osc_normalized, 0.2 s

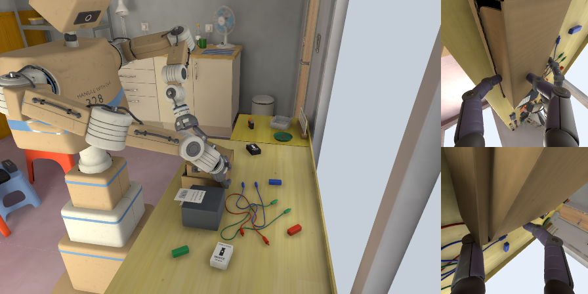R 563 -64 58, 20 70 -68, -15 71 69, 30, tips 0 -24 146, 0 22 147. L 435 -9 101, 40 -39 -83, 89 -3 45, 42, tips 0 29 146, 0 -30 147. Base. Camera 671 -916 633, -14 87 -48, 99 16 0

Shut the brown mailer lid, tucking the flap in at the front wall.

[0.023, -0.009, 0.018, 0.000, 0.000, 0.000, 0.52, 0.000, 0.000, 0.000, 0.000, 0.000, 0.000, 0.001, 0.011, -0.001, -0.001, 0.039, -0.001, 0.35, 0.000, 0.020, 0.004, 0.000, -0.018, -0.003, 0.000, 0.000, 0.000]
